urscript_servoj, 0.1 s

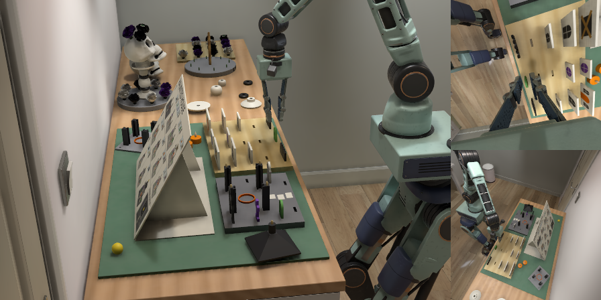R joints 7 17 -28 120 11 45 46, 365 -209 130, -1 0 -100, 100 4 -1, 22. Torso joints 382. Base. Camera 637 1653 918, -6 -90 -43, -100 8 -4
servoj([0.1223, 0.2933, -0.4906, 2.1017, 0.1866, 0.7930, 0.7998])
rq_move(214)
set_torso([0.382])
set_base([0.000, 0.000, 0.0000])

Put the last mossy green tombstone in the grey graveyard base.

servoj([0.2096, 0.3522, -0.4903, 2.0754, 0.2252, 0.7656, 0.6861])
set_base([0.000, 0.000, 0.0001])
